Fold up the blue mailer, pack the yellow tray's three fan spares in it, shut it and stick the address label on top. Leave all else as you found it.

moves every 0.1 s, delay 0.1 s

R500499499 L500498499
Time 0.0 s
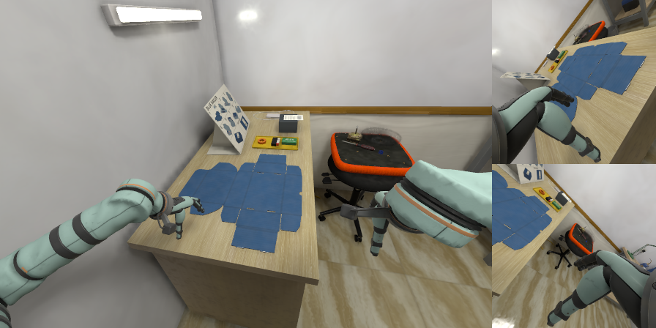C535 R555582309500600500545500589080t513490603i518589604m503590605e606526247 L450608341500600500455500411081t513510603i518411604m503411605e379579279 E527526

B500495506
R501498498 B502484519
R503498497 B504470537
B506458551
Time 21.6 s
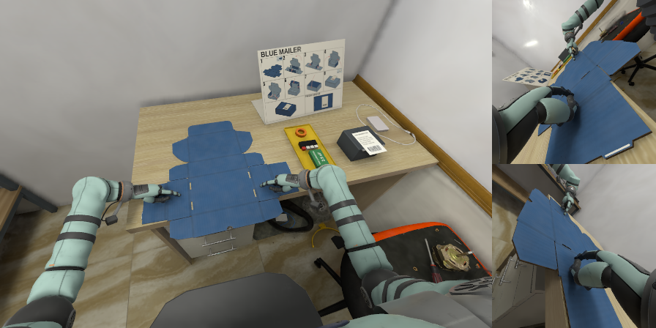C553 R530652339477597509410476536000t528566580i525596600m505534553e577618257 L431652328522597510411524461000t528435579i525405600m505467554e409610246 E488547

Li501511504
Ri500487504 L500502498i500512504
Li500513505
R501502498i499487505 Li499514505
R502502494 L500502497499502502500i499515505
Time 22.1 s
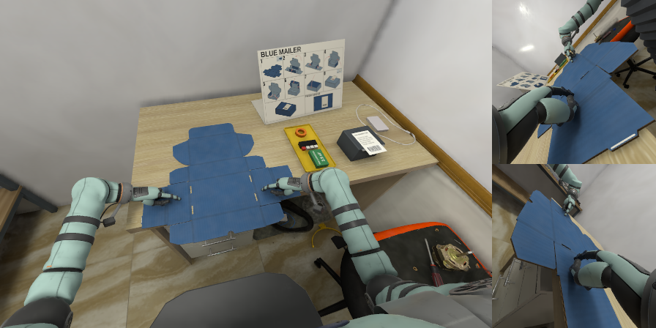C553 R530652337477597509410476535000t528566580i525595600m505534553e577618257 L431652327523597509410524464000t528435579i525405601m505467554e409610246 E488547

R503503490499500498500i499486505 L501502495
R503503488499501498500i500484505 L501503494499502502500
R502502488500501498500 L501503494499503502500i500514504
R502502492i499484505 Li500514504
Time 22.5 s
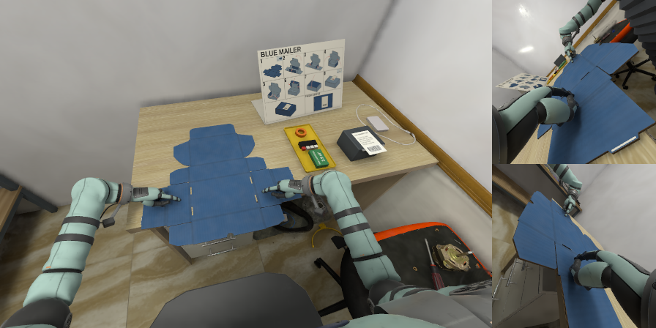C553 R531652333477597509410475536000t528566580i525595601m505534553e578618252 L432652326523597508409525466000t528435579i524406602m505467554e408610246 E488547

R502501497i499484505 L500501497
R501492499 L499490498
R500481495501498497500e504499500 L503481500i500513503
R495477479510491494500i499489502 L521484507500500502500
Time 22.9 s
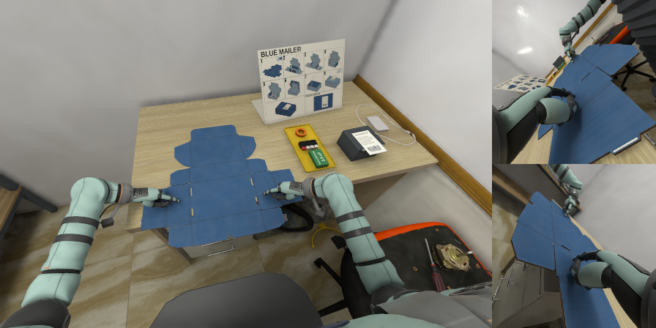C553 R531649332478597509410476536000t528566580i524584605m505534553e579618251 L432649325522597507409524467000t528435579i525416605m505467554e407610245 E488547

R488478462520483491500i499502499 L540492514500499501500i500495499
R485485453525481491500i500509498 L548497517i500491498
R484493451526482493500i500510498e491498444 L549499517501499500500i500490497e529503518
R484501452526486495500i501508498e493492438 L544500516501498500500i500493498e529502516
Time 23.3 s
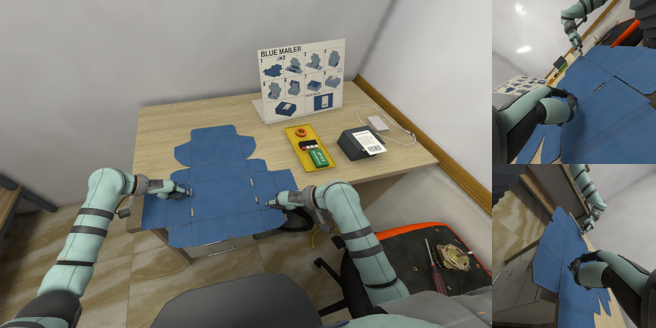C553 R526642317485593534402481508000t528566580i524585605m505534553e579618232 L448647331521597507409522466000t528435579i524413604m505467554e416611251 E488547

R485507454525490497500i501505498e500484438 L537503514e519499515
R487513465521494499500e503483452 L524508509e507497511
R489516478516497500500i500502499e505487470 L510512503e503498505
R494511489509499501500e505492486 L501515500
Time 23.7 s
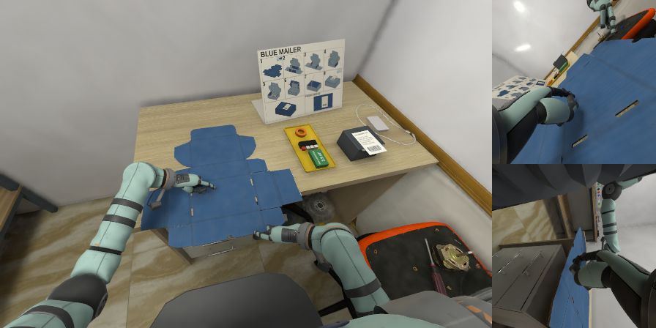C553 R520646301483577562402486490000t528566580i524591603m505534553e579611211 L462650337521597508409522465000t528435579i524408602m505467554e421610256 E488547

R498503496 L499515500
L499511499i499500500
hold
hold
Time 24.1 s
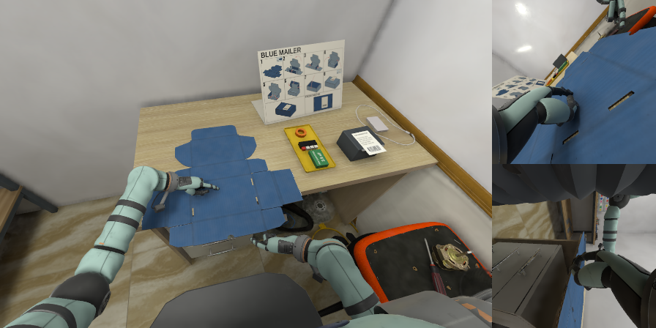C552 R519648300482573566402486489000t528566580i524592602m505534553e580611211 L462653338524597509410525465000t528435579i525400599m505467554e423610257 E488547

Li499508504
Li499510504
Li499511505
R501498500 Li499513505
Li499515506
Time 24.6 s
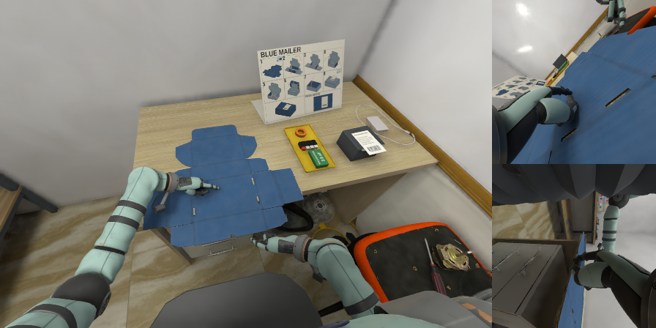C553 R519648300482573565402485489000t528566580i524592602m505534553e580611210 L462654338524597509410526465000t528434579i525399598m505467554e423610257 E488547

Li498516506
Li498517506
Li498518506
Li498519506
R500499501 Li498519506
R501505506500500499500 Li498520506
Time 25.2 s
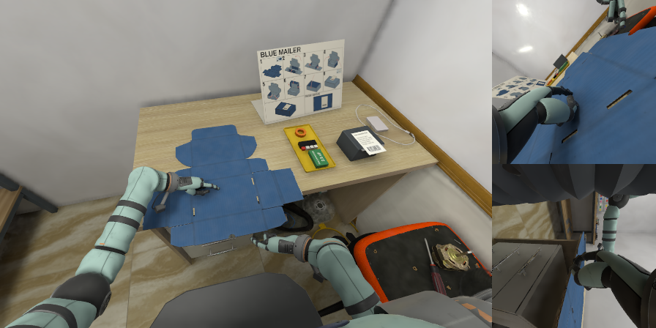C553 R519648300482573565402485489000t528566580i524592602m505534553e580611211 L463653338524597509410526465000t528434579i525402599m505467554e422611257 E488547

R501512512500499499500
R500510515 Li498521507
R500503514
R499493510 Li498522507
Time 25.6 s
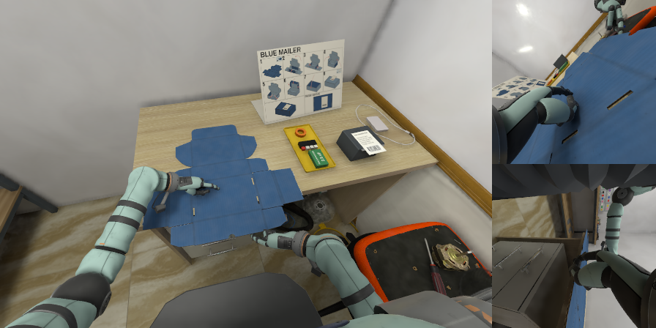C553 R519651305482574565402486488000t528566580i525592602m505534553e581613217 L463653338524597509410526465000t528434579i525403599m505467554e422610257 E488547

R498484508i499500500 Li497523507
R497478510496500499500e498506514 L497507498i498522506
R496474514490499499500e499509527 Li498523506
R495474519486499499500 Li499524506
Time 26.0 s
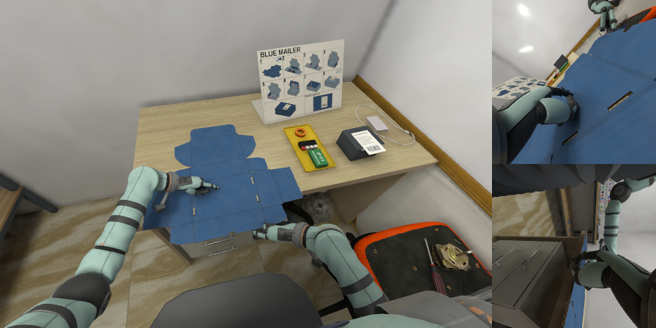C553 R519645308482577562402487487000t528566580i528592602m505534553e581615224 L462653338524597509410526464000t528434579i523404600m505467554e422611257 E488547

R494477524485499499500 Li500525506
R493481528485499498500i495501500 Li500525506
R493487530485500498500i495500500 Li500526506
R493493532487500498500i494500500e496498552
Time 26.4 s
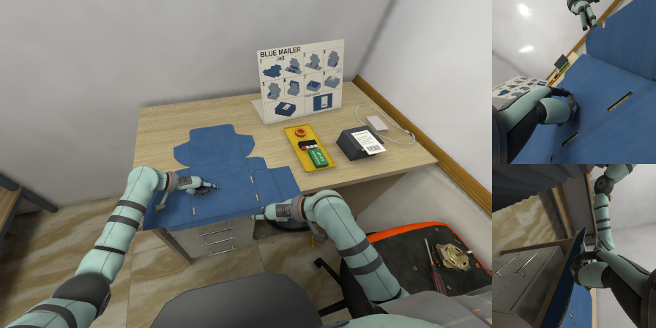C553 R517637318482588543402486486000t528566580i527593602m505534553e584617248 L462653338524596510410526464000t528434579i522405601m505467554e422611257 E488547

R492498532489500499500i494499500 Li501526506
R492503531491500499500i493498500 Li500527505
R493507528493500499500 Li500527505
R496505518496501499500 Li500528505
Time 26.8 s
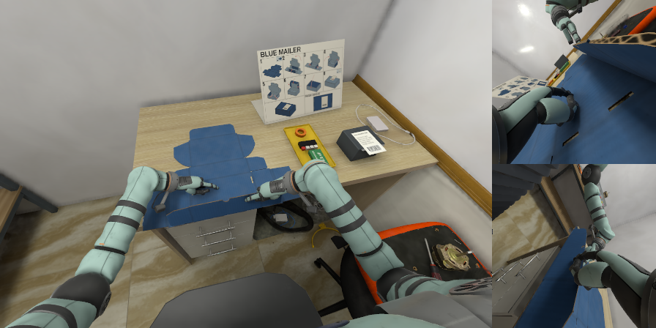C553 R514637330483594528402486487000t528566580i524594601m505534553e581614266 L463653338525596510411527464000t528434579i524405601m505467554e422611257 E488547

R499501505i496498501 Li500528505
R506496491501501500500
R513492480503501500500i497497501e512502477 Li499528505
R517494475503501500500e514502470 Li499529505
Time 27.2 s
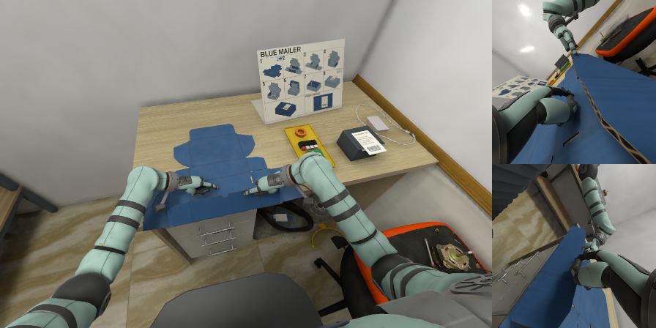C553 R516637330483595527402486487000t528566580i521594601m505534553e584614262 L463652338525596509411527464000t528434579i524406601m505467554e422611256 E488547

R519498475503501500500i498497502e515501469
R522502476503501500500e516499467 Li499529505
R522505478i501497502e514497468 Li499530505
R514503486501500500500i502498501
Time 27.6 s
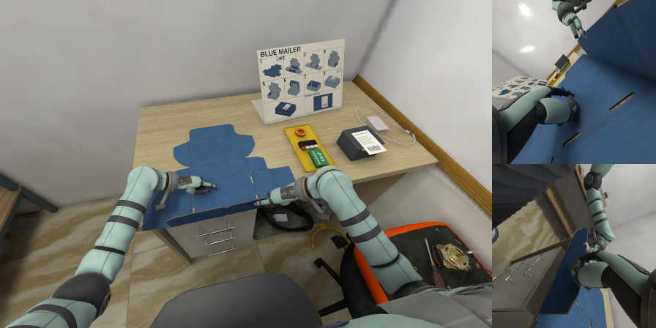C553 R525637320483593532402486488000t528566580i520592602m505534553e590614248 L463652338525596509411527464000t528434579i524406601m505467554e422610256 E488547

Ri504500500
R499499499i503502499
Li499530504
hold
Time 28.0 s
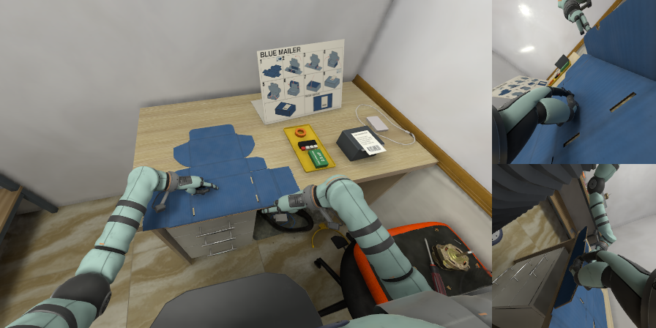C553 R527638317483593532402486488000t528566580i523591602m505534553e590614247 L463652338525596510411527464000t528434579i525407602m505467554e422611257 E488547

hold
Li498531504
R498498499
hold
R498499499
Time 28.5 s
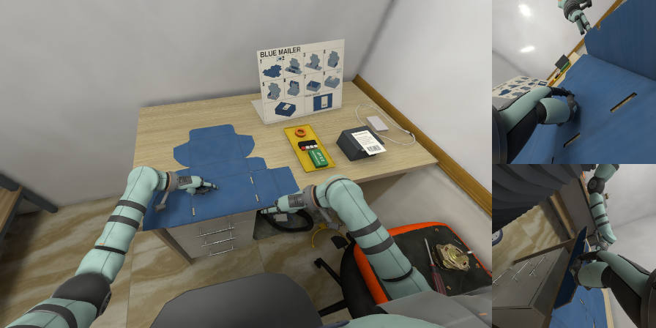C553 R527638317483593532402486488000t528566580i524592602m505534553e590614247 L463652338525596510411527464000t528434579i525407602m505467554e422611257 E488547

R499499499
hold
R505500503
R516505510501500500500
R524508515502499500500
